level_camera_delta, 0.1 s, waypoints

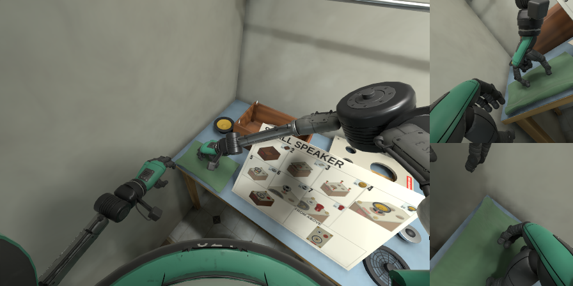R -31 608 376, 0 100 1, -80 0 61, 60, tips 15 9 124, 24 84 125, 6 84 125, -10 40 66, -21 39 59. L -177 542 279, 15 91 39, -35 42 -84, 46, tips 15 -17 124, 21 -77 125, 4 -77 125, -13 -77 121, -27 -79 109. Base. Head 0 50. Camera 627, -1 78 62, 100 1 0

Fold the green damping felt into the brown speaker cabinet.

R501504500499500499479t500506500i500495500m500495500l500501499 L500500502500502500501t500500500i500499501m501500500r500500500l500500500 B500500500 E499498
